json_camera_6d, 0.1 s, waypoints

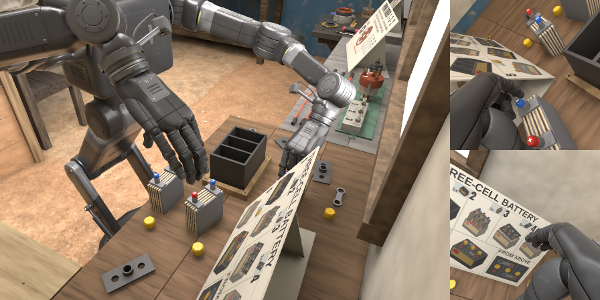R -84 8 534, -2 79 61, 81 36 -45, 96, tips 15 -12 123, 21 106 124, 4 106 125, -13 107 122, -28 104 102. L 178 49 853, -2 79 61, 71 -42 57, 59, tips 15 4 124, 15 -97 126, 6 -44 74, -10 -40 66, -22 -39 60. Base. Camera 671, 2 -80 -61
{"right": {"position": [-0.084, 0.008, 0.534], "rotation": [0.582, -0.486, 0.652, 0.813, 0.365, -0.454], "gripper": 0.096, "thumb": [0.015, -0.012, 0.123], "index": [0.021, 0.106, 0.124], "middle": [0.004, 0.106, 0.125], "ring": [-0.013, 0.107, 0.122], "little": [-0.028, 0.104, 0.102]}, "left": {"position": [0.178, 0.049, 0.853], "rotation": [-0.707, -0.440, 0.554, 0.707, -0.419, 0.570], "gripper": 0.059, "thumb": [0.015, 0.004, 0.124], "index": [0.015, -0.097, 0.126], "middle": [0.006, -0.044, 0.074], "ring": [-0.010, -0.040, 0.066], "little": [-0.022, -0.039, 0.060]}, "base": [0.000, 0.000, 0.000]}

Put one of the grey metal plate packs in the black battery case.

{"right": {"position": [-0.084, 0.007, 0.535], "rotation": [0.582, -0.485, 0.653, 0.813, 0.364, -0.454], "gripper": 0.096, "thumb": [0.015, -0.012, 0.123], "index": [0.021, 0.106, 0.124], "middle": [0.004, 0.106, 0.125], "ring": [-0.013, 0.107, 0.122], "little": [-0.028, 0.104, 0.102]}, "left": {"position": [0.178, 0.049, 0.853], "rotation": [-0.713, -0.438, 0.547, 0.700, -0.424, 0.574], "gripper": 0.052, "thumb": [0.015, -0.002, 0.124], "index": [0.015, -0.093, 0.126], "middle": [0.006, -0.044, 0.074], "ring": [-0.010, -0.040, 0.066], "little": [-0.021, -0.039, 0.059]}, "base": [0.000, 0.000, 0.000]}
